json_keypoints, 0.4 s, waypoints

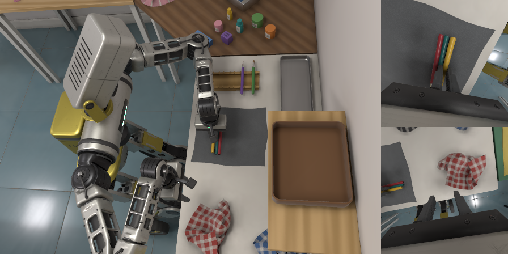R 316 -201 161, 26 0 -97, 0 -100 0, 45. L 372 67 32, -1 0 -100, -100 0 1, 10. Base. Camera 549 -502 1222, -20 44 -88, 98 10 -17
{"right": {"points": [285.5, -201.3, 277.4, 316.4, -168.4, 161.6, 316.3, -233.4, 161.4]}, "left": {"points": [372.4, 66.7, 151.9, 356.7, 67.1, 32.0, 386.5, 66.9, 31.8]}, "base": [0.0, 0.0, 0.000]}

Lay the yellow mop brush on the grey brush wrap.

{"right": {"points": [286.6, -200.5, 277.6, 316.2, -168.2, 161.3, 315.9, -233.2, 161.3]}, "left": {"points": [371.5, 66.9, 147.9, 357.7, 67.0, 27.8, 385.5, 66.9, 27.9]}, "base": [0.5, 0.1, 0.001]}
